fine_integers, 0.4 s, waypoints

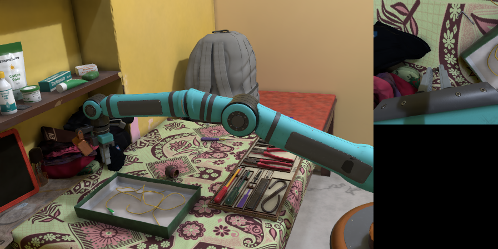R 987 -584 70, 0 0 -100, -38 92 0, 17. Base. Camera 931 830 725, -18 -91 -36, -97 23 -8
98739,-58359,7044,-6133,30801,12,1691,0,0,0

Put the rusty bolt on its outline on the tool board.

94970,-58569,9689,-6133,30777,-40,1420,-11,43,4
